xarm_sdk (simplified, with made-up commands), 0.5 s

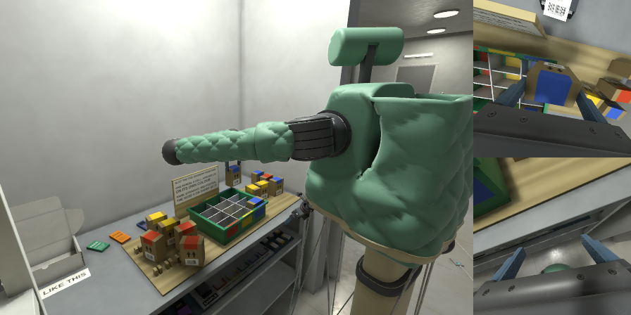R 382 -98 37, 57 0 -82, 0 -100 0, 110. L 777 44 266, 1 0 -100, 17 -99 0, 94. Base. Camera -340 812 769, 78 -55 -31, -58 -81 -1
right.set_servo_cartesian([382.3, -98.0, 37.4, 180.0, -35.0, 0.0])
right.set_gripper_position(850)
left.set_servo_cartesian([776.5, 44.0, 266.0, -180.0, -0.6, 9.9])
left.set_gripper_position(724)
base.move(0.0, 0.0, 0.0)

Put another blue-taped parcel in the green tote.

right.set_servo_cartesian([381.9, -97.1, 37.6, 180.0, -35.0, 0.0])
left.set_servo_cartesian([749.3, 98.9, 266.1, -180.1, -0.2, 12.4])
left.set_gripper_position(677)
